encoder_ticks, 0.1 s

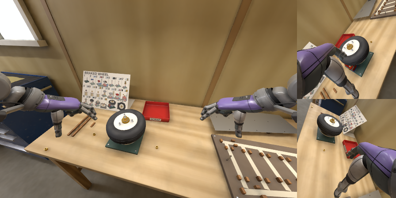R joints 48 64 -2 123 87 -86 -7, 416 -266 1070, 0 0 -100, 70 71 0, 96, tips 15 -12 123, 23 106 124, 6 106 125, -10 40 66. L joints 49 66 -3 123 88 -85 -7, 417 266 1070, 0 0 -100, -71 71 0, 96, tips 15 12 123, 24 -106 124, 7 -106 126, -10 -40 66. Torso joints 455. Base. Head 0 34. Camera 164 -1 1359, 83 0 -56, 0 -100 0
2596,2779,2029,3449,3039,1064,1969,96,15,-12,123,23,106,124,6,106,125,-10,40,66,2602,2794,2013,3443,3049,1079,1968,96,15,12,123,24,-106,124,7,-106,126,-10,-40,66,455,0,0,2048,2049,2439

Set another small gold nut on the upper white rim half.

2604,2777,2020,3450,3036,1062,1974,96,15,-12,123,23,106,125,7,107,125,-10,40,66,2597,2795,2017,3439,3051,1081,1963,96,16,13,123,24,-106,124,7,-107,125,-10,-40,67,455,4,13,2033,2049,2439
